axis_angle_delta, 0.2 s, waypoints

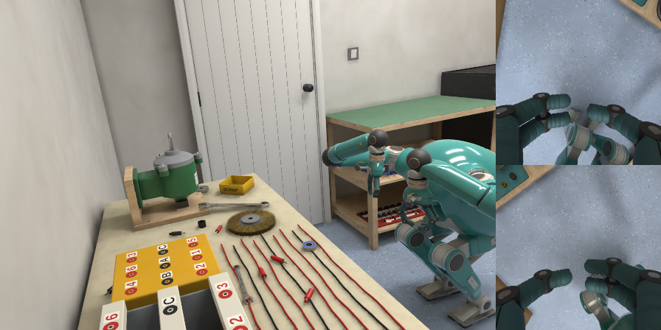R 462 10 680, 9 0 -100, -47 -88 -4, 13, tips 0 -16 130, 12 15 131, -12 15 130. L 489 278 668, 0 0 -100, 42 -91 0, 17, tips 0 18 130, 12 -17 131, -12 -16 131. Base. Camera 1281 1166 1282, -25 -92 -29, -95 29 -12

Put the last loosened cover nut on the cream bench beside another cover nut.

right position: 0.0 0.0 0.0; gripper: 1.4; thumb: 0.0 0.1 0.0; index: 0.0 0.0 0.0; middle: 0.0 -0.1 0.0
left position: 0.0 0.0 -4.7; rotation: 0.00 0.00 -1.00 1.5; gripper: 1.8; thumb: 0.0 0.0 0.0; index: 0.0 -0.1 0.0; middle: 0.0 0.0 0.0
base: 0.0 0.0 0.0
